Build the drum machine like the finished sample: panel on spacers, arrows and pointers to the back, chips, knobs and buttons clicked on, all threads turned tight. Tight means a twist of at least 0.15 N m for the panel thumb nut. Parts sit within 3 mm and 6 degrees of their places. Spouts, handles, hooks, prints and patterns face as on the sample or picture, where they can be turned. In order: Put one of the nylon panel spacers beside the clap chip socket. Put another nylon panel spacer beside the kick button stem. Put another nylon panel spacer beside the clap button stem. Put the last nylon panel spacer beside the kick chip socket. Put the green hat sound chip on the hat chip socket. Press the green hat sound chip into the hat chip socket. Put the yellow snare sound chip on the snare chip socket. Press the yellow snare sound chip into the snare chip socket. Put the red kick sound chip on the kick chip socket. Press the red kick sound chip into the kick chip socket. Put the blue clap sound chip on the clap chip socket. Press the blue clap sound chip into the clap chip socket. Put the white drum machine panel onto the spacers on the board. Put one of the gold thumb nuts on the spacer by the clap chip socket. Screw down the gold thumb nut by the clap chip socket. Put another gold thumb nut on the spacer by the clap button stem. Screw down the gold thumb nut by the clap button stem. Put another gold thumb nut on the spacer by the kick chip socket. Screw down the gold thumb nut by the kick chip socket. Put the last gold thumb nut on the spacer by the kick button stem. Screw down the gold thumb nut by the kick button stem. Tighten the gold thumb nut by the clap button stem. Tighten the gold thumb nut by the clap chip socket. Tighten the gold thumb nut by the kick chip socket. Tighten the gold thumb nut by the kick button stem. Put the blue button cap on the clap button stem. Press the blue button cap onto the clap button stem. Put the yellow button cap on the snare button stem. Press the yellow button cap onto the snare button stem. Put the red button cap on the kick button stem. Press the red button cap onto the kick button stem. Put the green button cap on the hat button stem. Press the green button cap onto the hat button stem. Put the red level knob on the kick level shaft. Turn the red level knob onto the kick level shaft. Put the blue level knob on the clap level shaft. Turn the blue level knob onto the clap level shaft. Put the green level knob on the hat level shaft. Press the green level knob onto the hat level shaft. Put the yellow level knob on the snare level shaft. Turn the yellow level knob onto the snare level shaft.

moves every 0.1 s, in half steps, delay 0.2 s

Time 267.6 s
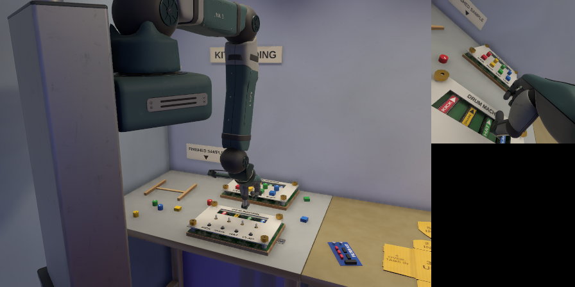C515 R526622512510599509545487588018t517524606i517570608m506543574e515486487

R450498526490458476500
R448498525492458477500
R447500524492458477500
R448500525493458475500
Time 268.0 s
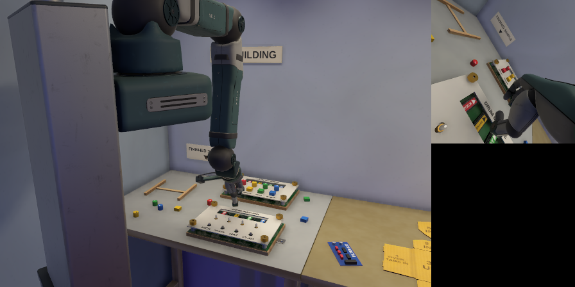C515 R516622517526596507513489599018t517524606i517570608m506543574e505485491

R448502525493458475500
R448504525493460475500
R452508523495462477500
R459514520497468480500
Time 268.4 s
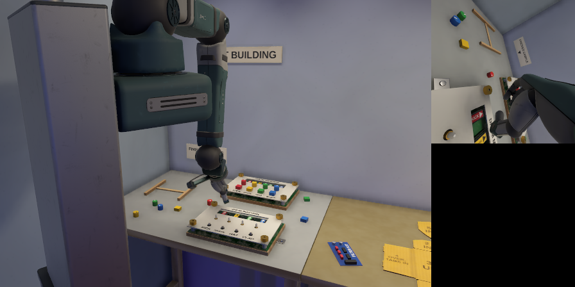C515 R506622522540591512480496598018t517524606i517570608m506543574e496486495

R473522510498480489500
R488528504501492496500
R497528500
R498522499500500500500
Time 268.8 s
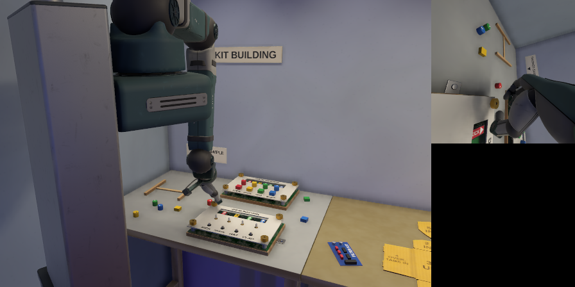C515 R500627525547586518464500593018t517524606i517570608m506543574e490491496

hold
hold
R500500500
hold
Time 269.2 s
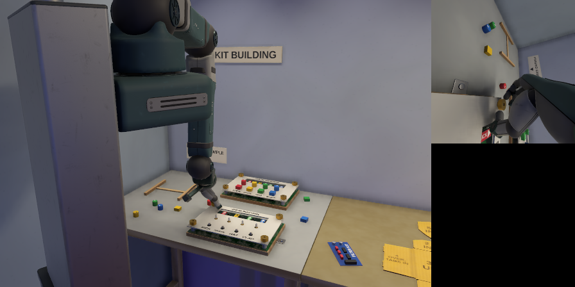C515 R500629525547586518464500593018t517524606i517570608m506543574e490494496

Rt501505500i501495500
hold
Ri501495500
Rt500502500i500495500
Ri500495500
Rt500502500i500500499
